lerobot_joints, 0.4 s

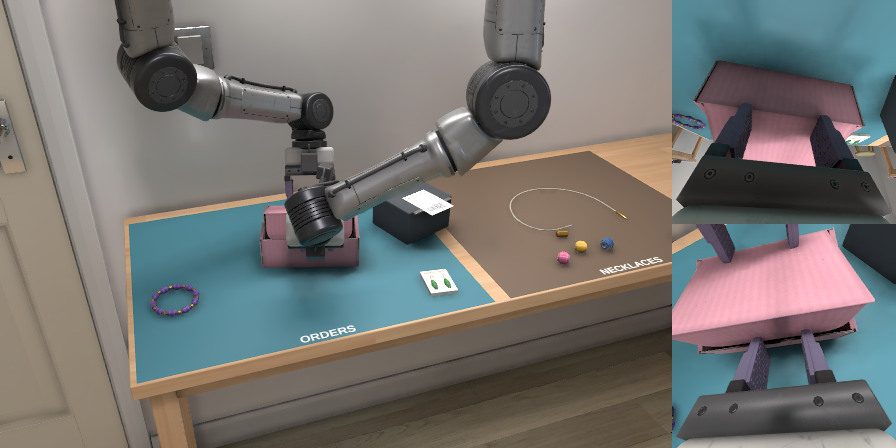R joints -10 6 -83 70 -59 -72 111, 103 21 71, 71 -4 -70, -6 -100 0, 40. L joints 13 8 -62 71 34 -85 48, 240 26 79, -39 3 -92, -6 -100 0, 70. Torso joints 763. Base. Camera -804 52 650, 85 -6 -52, -8 -100 -1
{"right_j1.pos": -10.4, "right_j2.pos": 6.5, "right_j3.pos": -83.0, "right_j4.pos": 69.7, "right_j5.pos": -59.0, "right_j6.pos": -71.9, "right_j7.pos": 111.1, "right_grip.pos": 42, "left_j1.pos": 12.5, "left_j2.pos": 8.3, "left_j3.pos": -62.4, "left_j4.pos": 70.5, "left_j5.pos": 34.2, "left_j6.pos": -84.7, "left_j7.pos": 48.4, "left_grip.pos": 74, "t1.pos": 763.2, "forward.pos": 0.0, "left.pos": 0.0, "turn_left.pos": 0.0}

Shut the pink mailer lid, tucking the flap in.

{"right_j1.pos": -12.5, "right_j2.pos": 9.2, "right_j3.pos": -84.6, "right_j4.pos": 74.6, "right_j5.pos": -61.4, "right_j6.pos": -75.2, "right_j7.pos": 106.9, "right_grip.pos": 25, "left_j1.pos": 10.2, "left_j2.pos": 10.5, "left_j3.pos": -64.3, "left_j4.pos": 75.8, "left_j5.pos": 26.6, "left_j6.pos": -79.7, "left_j7.pos": 52.6, "left_grip.pos": 74, "t1.pos": 762.9, "forward.pos": 0.0, "left.pos": -0.1, "turn_left.pos": 0.0}
